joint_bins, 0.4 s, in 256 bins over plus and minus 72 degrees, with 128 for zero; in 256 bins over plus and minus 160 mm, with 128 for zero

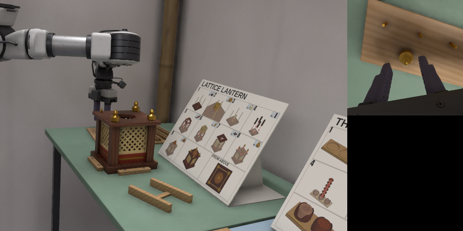R joints 33 94 -101 119 -92 79 61, 622 184 65, 0 0 -100, 42 -91 0, 42. Torso joints 662. Base. Camera 160 -1197 420, 48 85 -22, 88 -47 9

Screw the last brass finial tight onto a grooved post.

128 126 125 128 124 126 129 97 128 128 128 128
